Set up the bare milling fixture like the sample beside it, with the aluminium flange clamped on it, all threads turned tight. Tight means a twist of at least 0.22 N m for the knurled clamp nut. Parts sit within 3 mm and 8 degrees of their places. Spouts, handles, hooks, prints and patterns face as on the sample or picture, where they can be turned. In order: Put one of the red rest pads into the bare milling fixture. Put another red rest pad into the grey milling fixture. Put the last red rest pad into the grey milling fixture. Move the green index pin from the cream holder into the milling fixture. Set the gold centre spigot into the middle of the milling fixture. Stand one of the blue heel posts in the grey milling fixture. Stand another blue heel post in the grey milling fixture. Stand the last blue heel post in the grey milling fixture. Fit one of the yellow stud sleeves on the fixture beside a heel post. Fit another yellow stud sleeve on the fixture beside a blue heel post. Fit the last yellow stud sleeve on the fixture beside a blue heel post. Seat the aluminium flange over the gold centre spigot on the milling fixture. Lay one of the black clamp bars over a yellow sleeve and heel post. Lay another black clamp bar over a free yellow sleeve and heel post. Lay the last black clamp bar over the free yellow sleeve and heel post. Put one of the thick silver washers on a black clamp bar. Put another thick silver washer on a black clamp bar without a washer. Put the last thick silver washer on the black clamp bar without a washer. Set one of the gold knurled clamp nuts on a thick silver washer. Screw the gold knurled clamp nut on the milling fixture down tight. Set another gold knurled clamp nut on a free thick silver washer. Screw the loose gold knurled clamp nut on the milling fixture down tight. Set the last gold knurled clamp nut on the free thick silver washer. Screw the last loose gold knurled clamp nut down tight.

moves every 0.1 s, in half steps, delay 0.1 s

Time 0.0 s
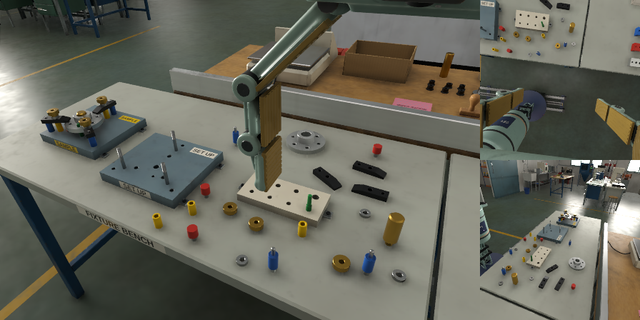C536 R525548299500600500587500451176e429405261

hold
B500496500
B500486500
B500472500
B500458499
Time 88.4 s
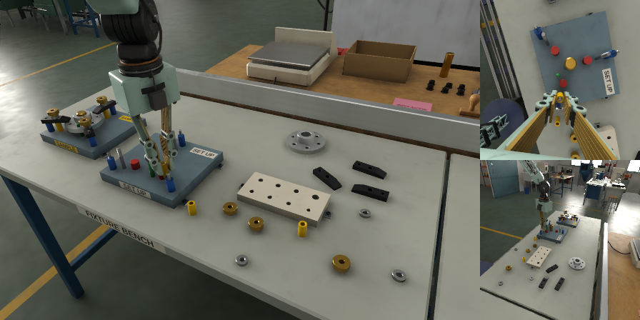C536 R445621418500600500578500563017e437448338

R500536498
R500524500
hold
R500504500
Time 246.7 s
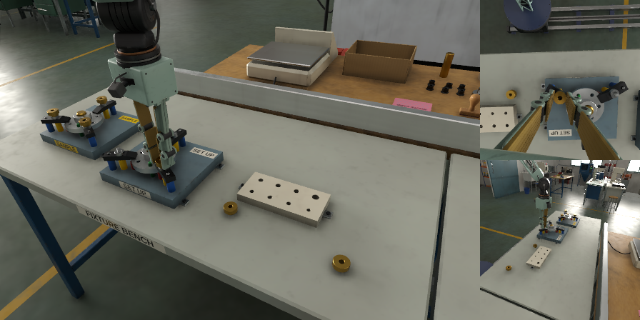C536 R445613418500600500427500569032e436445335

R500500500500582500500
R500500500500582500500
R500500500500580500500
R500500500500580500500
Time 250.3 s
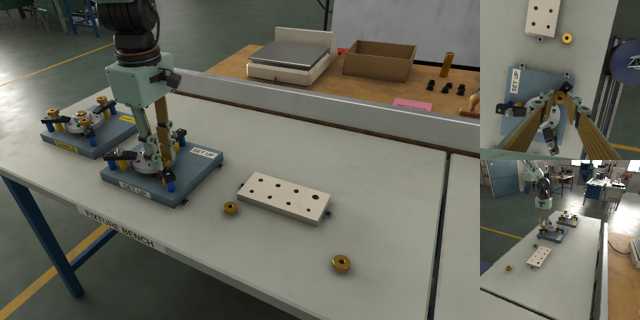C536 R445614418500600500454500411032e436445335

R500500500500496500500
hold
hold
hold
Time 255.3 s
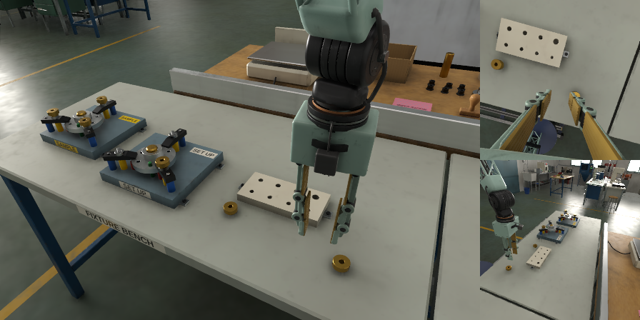C536 R535621362499600500595501468049e491440307

R549538469500460498500
R525534483501478496500
R509524495499492496500
R500512500
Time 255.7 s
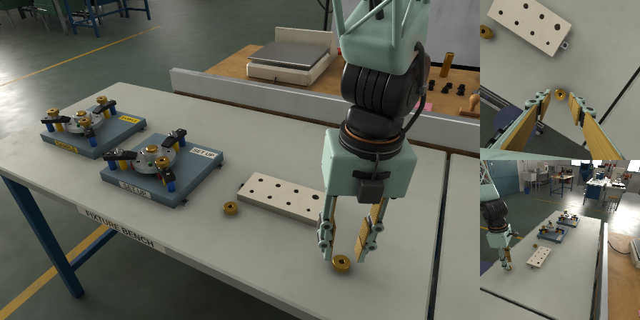C536 R544628356499600501600501492049e501445306

hold
R498502500
hold
hold
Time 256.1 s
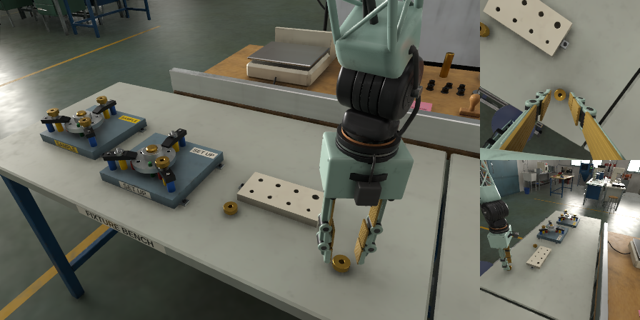C536 R544629356500600500600500492049e501446307

hold
R500506500
R500514500
R500524500
R500526502
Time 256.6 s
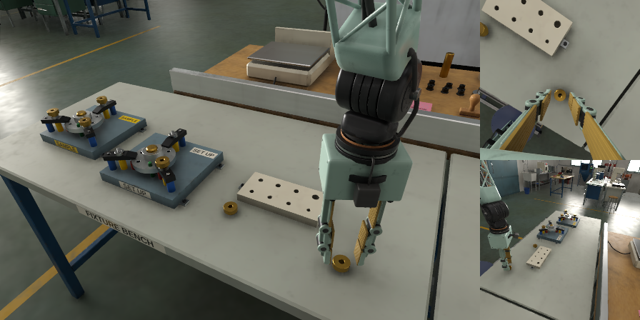C536 R544631356500600500600500492049e501447308

R500522500
R500514500
hold
hold
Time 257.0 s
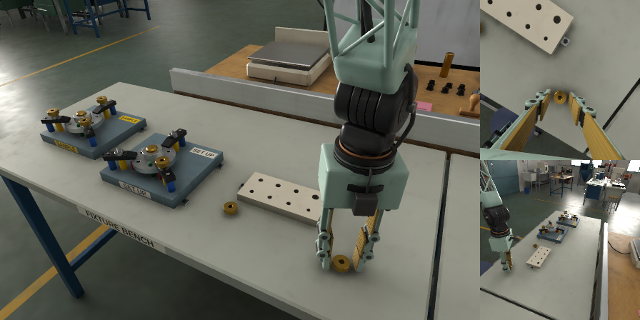C536 R544635356500600500600500492049e503450310

hold
R500500500502500500473
hold
hold
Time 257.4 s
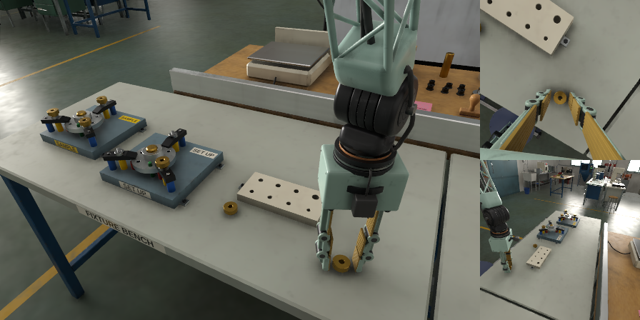C536 R543635356500600500600500492048e503450310

hold
hold
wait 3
R498486502498498498500
R493472507498492498500
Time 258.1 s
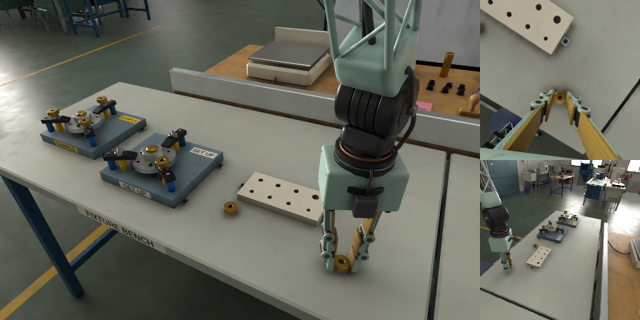C536 R544635356500600501600500492032e503450310

R474460526498476500500
R455456548500460500500
R436458565498448500500
R427462572500440500500
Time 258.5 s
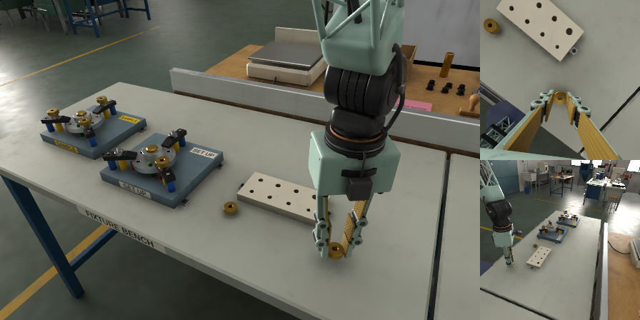C536 R539629361500600500600500508032e497446310

R424468578500438502500
R422470577501438504500
R422470577501436504500
R422472577502436502500
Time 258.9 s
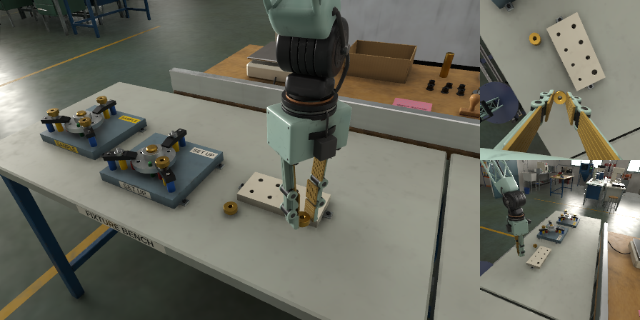C536 R524621376501600499587500549032e484443316

R422474579502436502500
R422476579502436502500
R422478579502436502500
R422478579502436502500
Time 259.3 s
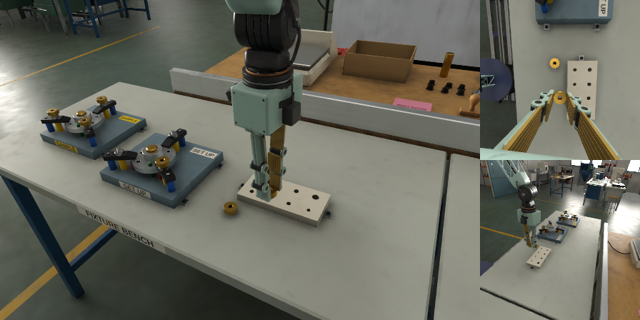C536 R508616392501600499556501583032e473443323

R422480579502436502500
R422480579502436502500
R422480579504436503500
R422480579501436504500
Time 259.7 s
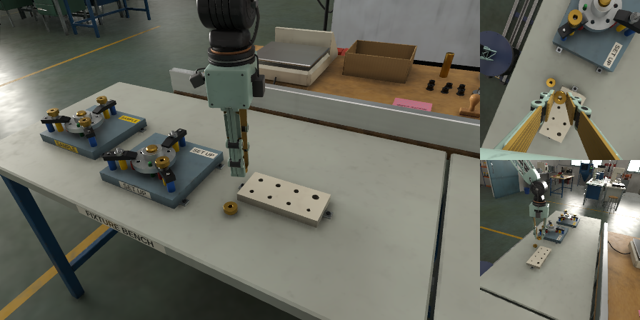C536 R492612409501600498513501599032e462446329

R422482579502436502500
R421486581502436502500
R422486579504436503500
R422486579504434503500
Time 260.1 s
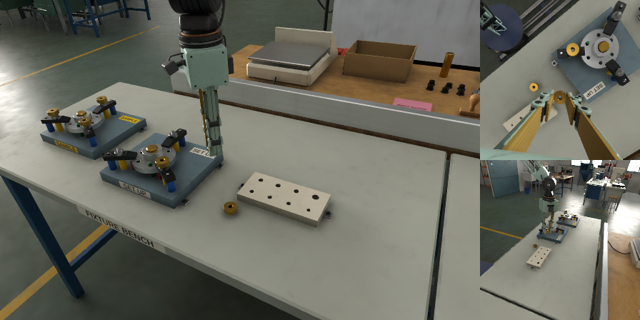C536 R476608425501600498468502595032e453450337

R422490579504434503500
R422490579502436502500
R422494579502436502500
R424498578504438503500
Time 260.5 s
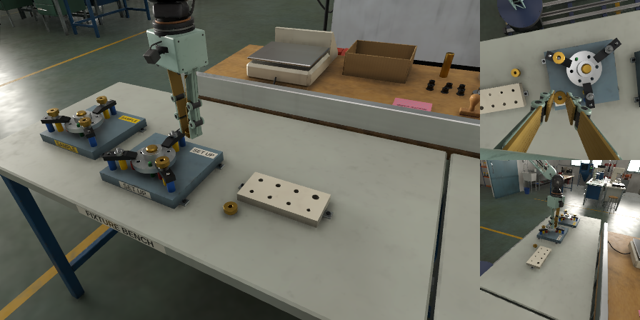C536 R460605442501600498428502570032e443457345

R434508567504446503500
R450516553504458503500
R471522530504474503500
R488520512504488501500
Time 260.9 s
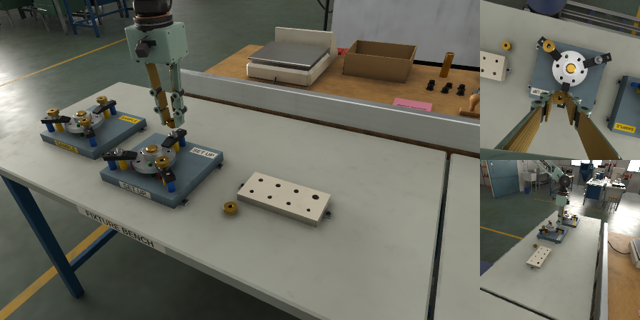C536 R446606456501600498407501537032e436467353

R500514502
hold
R502500500
R500500500
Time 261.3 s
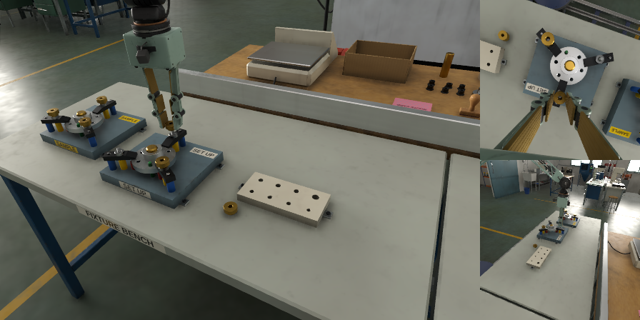C536 R445609457501600500405501532032e435468354

hold
hold
R500506498
R500512498500500502500
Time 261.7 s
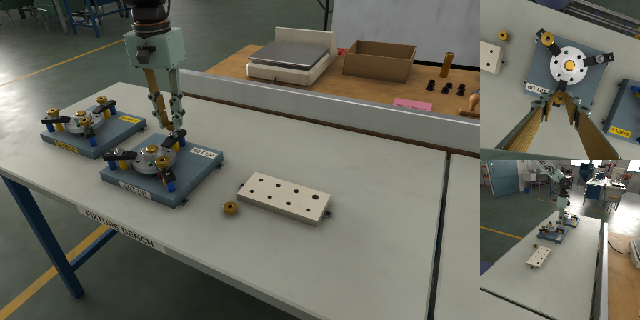C536 R445609457501600500405501532032e435468354

R500516498
R500514500
R500510500
hold
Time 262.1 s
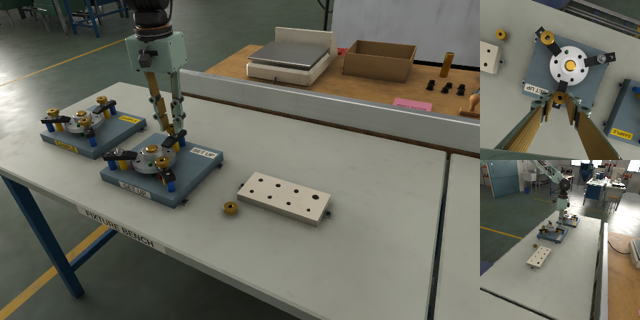C536 R445612457500600500405500532032e436470355

hold
R498506500500534500500
R498506500500568500500
R500506500500586500500
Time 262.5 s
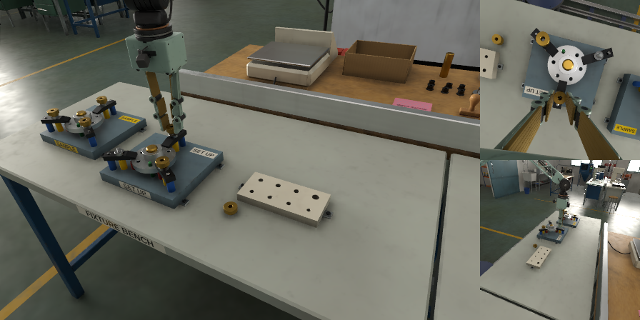C536 R445612457500600500411500546032e436470355

R500506500500586500500
R500506500500588500500
R500506500500588500500
R500506500500588500500
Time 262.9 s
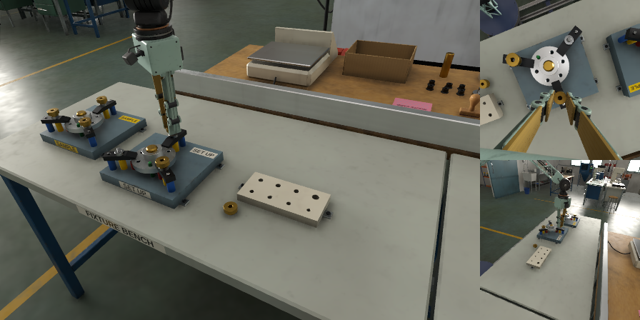C536 R445612457500600500454500589032e436470355

R500506500500586500500
R500506500500586500500
R500504500500586500500
R500504500500588500500
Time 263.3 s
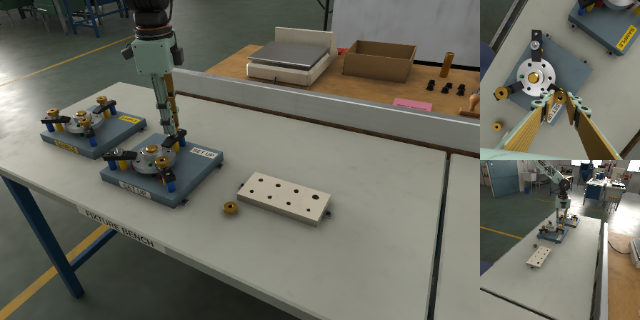C536 R445612457500600500513500599032e436469355

R500504500498588500500
R500504500498586500500
R500504500500586500500
R500504498500588500500
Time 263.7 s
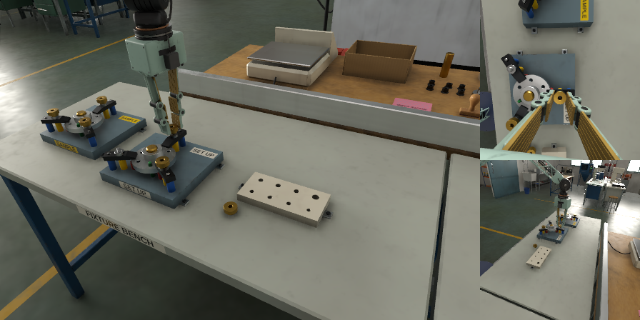C536 R445612457500600500568500574032e436470355

R500504498500588500500
R498504498500586500500
R498504498498586500500
R498504498498588500500
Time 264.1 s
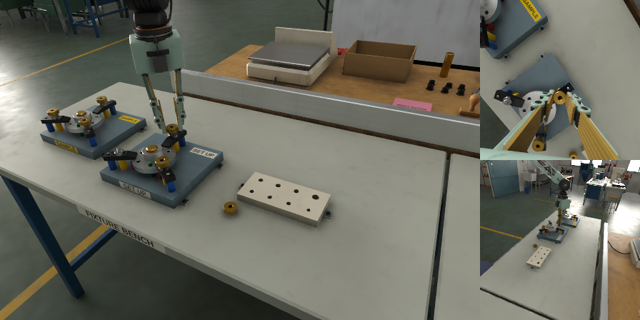C536 R445612457500600500598500521032e436469355

R500504498500588500500
R500502498500586500500
R498502498500586500500
R498502500498586502500
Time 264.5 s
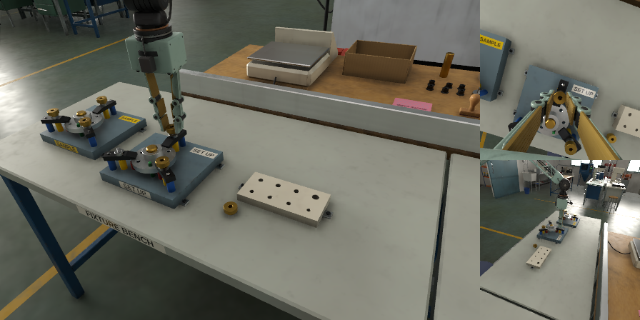C536 R445612457500600500592500461032e436469355

R498502498500588502500
R498502498500588500500
R498502498500586500500
R498502500498586502500
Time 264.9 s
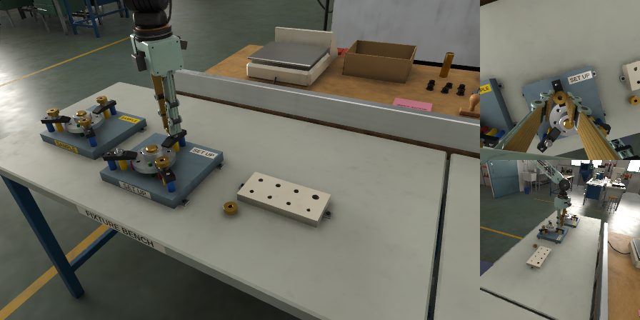C536 R445612457501600501552500415032e436469355

R498502500498586502500
R498502500500586500500
R498502500500586500500
R498502500500588500500
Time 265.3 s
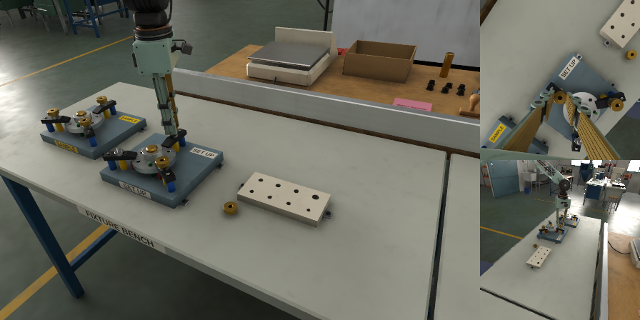C536 R445612457500600500494500400032e436470355

R498500500500588500500
R498500500500586500500
R498500500500586502500
R498500500500586500500
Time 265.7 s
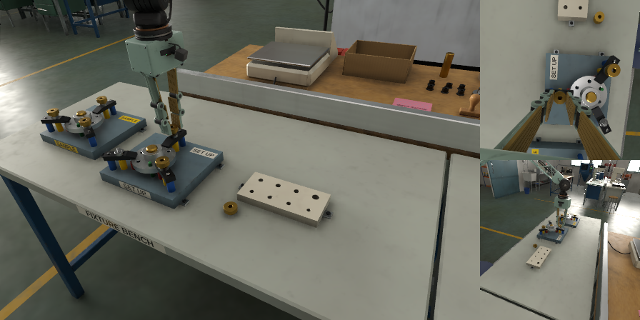C536 R445612457500600500437500422032e436470355

R498500500500586500500
R498500500500586500500
R498500500500580500510
R498500500500552500509
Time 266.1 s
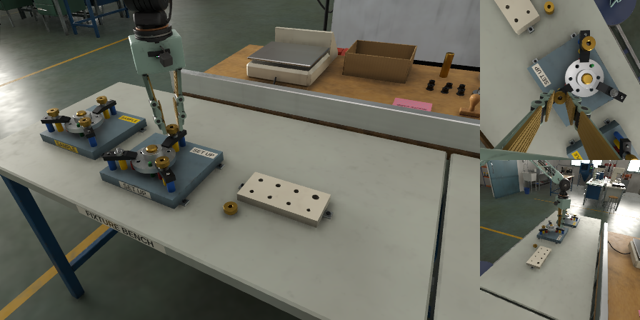C536 R445612457500600500404500473032e436470355

hold
hold
hold
hold
R502500500500486500500
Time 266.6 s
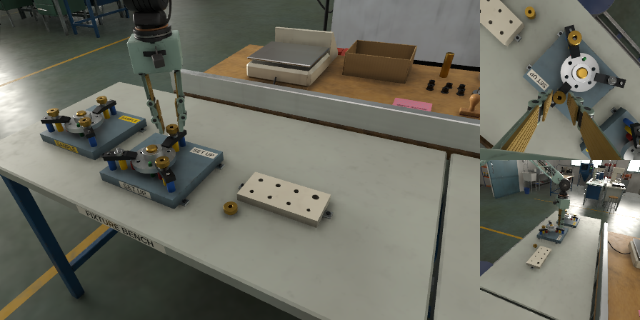C536 R445612457500600500401500488041e436470355

R502500500500470500500
R502500500500446500500
R500500500500428500500
R500500500500418500500
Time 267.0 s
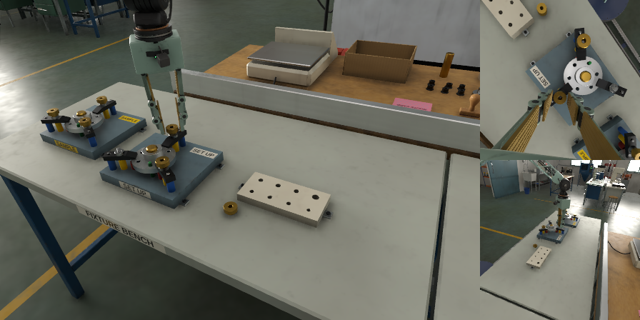C536 R445612457500600500405500468041e436470355

R500500500500416500500
R500500500500414502500
R500500500500414502500
R500500500500416500500
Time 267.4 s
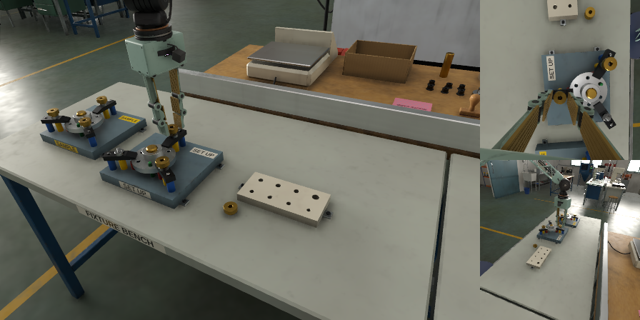C536 R445612457500600500440500420041e436470355

R500500500500416500500
R500500500500416500500
R502502500500416500500
R500500500500416500500
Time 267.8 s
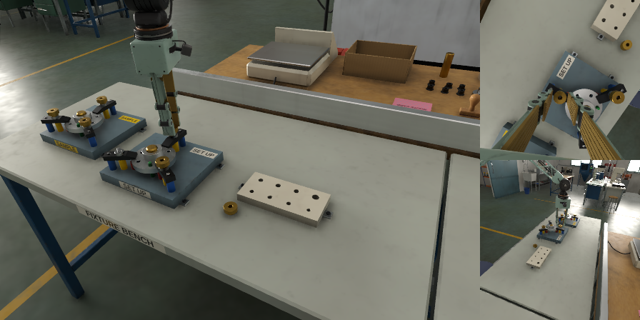C536 R445612457500600500496500400041e436470355

R500500500500416500500
R500500500500416500500
R500500500500416500500
R500500500500416500500
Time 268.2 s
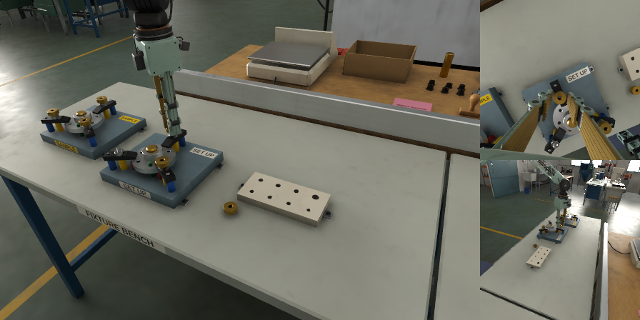C536 R445612457500600500553500415041e436470355

R500500500500416500500
R500500500500416500500
R500500500500416500500
R500500500500416500500
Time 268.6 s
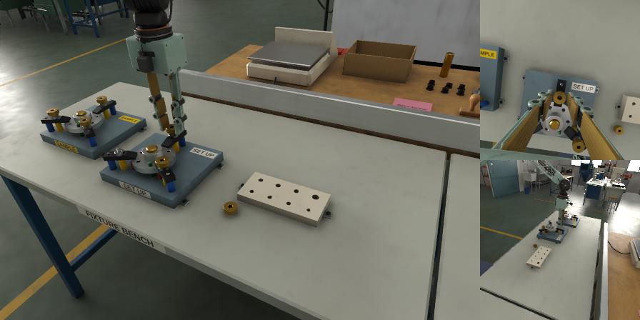C536 R445612457500600500592500461041e436470355

R500500500500416500500
R500500500500416500500
R500500500500416500500
R500500500500416500500
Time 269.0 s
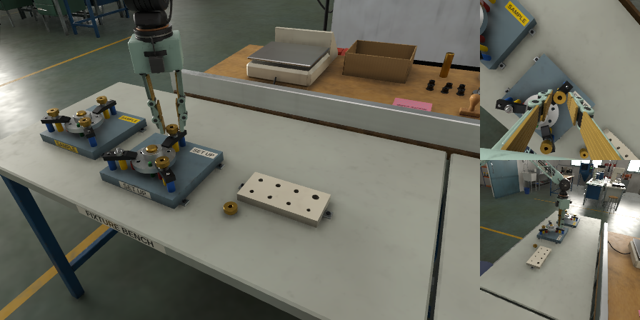C536 R445612457500600500598500520041e436470355

R500500500500416500500
R500500500500414500500
R500500500500416500500
R500500500500416500500
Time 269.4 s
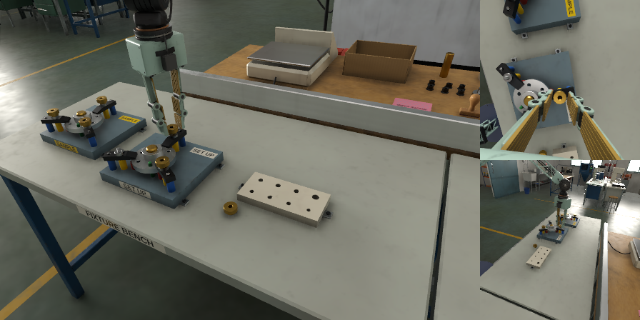C536 R445612457500600500569500572041e436470355

R500500500500416500500
R500500500500416500500
R500500500500416500500
R500500500500416500500
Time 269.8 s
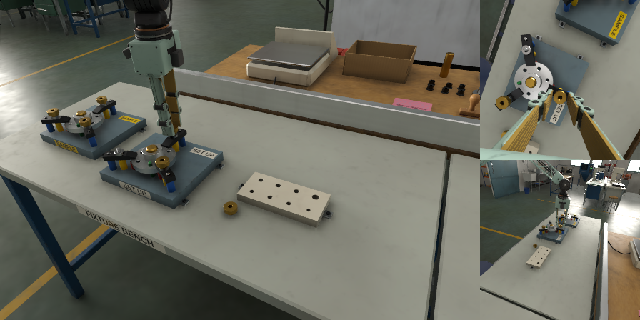C536 R445612457500600500516500599041e436470355

R500500500500416500500
R500500500500416500500
R500500500500416500500
R500500500500416500500
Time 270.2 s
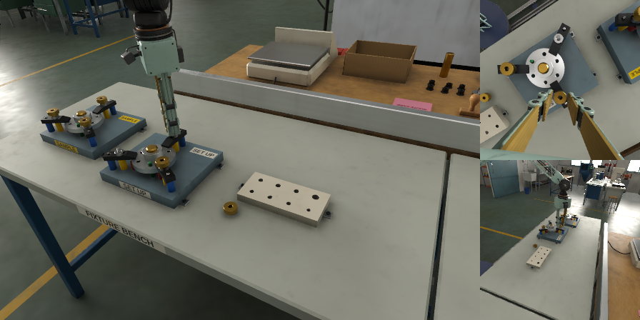C536 R445612457500600500457500590041e436470355

R500500500500416500500
R500500500500416500500
R500500500500422500500
R500500500500448500500
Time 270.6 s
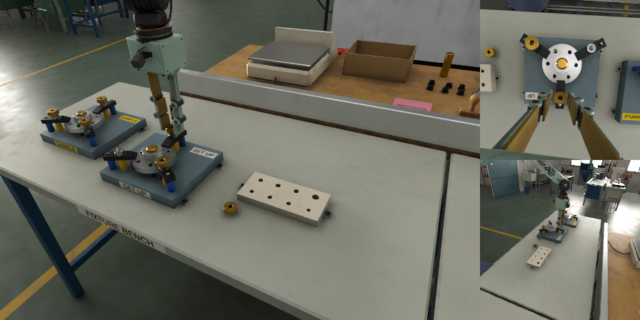C536 R445612457500600500413500550041e436469355

hold
hold
R500500500500502502478
hold
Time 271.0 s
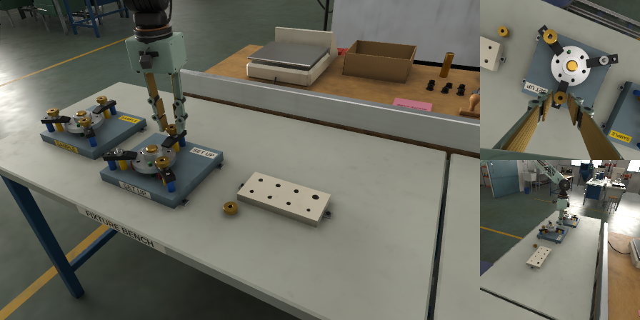C536 R445612457500600500404500528041e436469355

R500500500500500500500
hold
hold
hold
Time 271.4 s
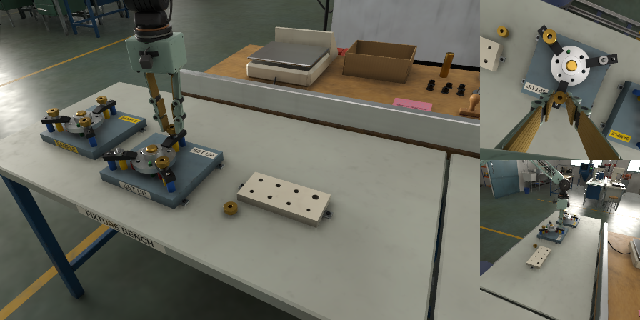C536 R445612457500600500404500529032e436469355

hold
hold
R500500500500534500500
R500500500500570500500
R500500500500586500500
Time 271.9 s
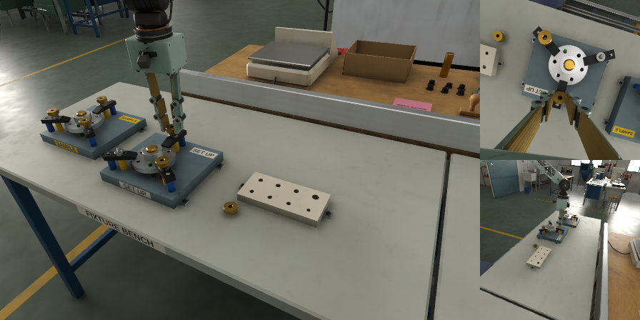C536 R445612457500600500410500543032e436469355

R500500500500586500500
R500500500500586500500
R500500500500586500500
R500500500500586500500
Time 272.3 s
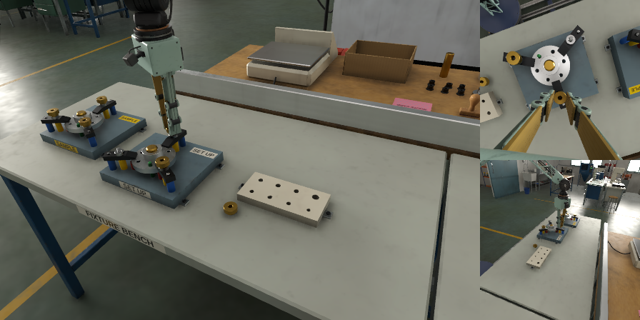C536 R445612457500600500451500587032e436469355

R500500500500586500500
R500500500500586500500
R500500500500586500500
R500500500500586500500
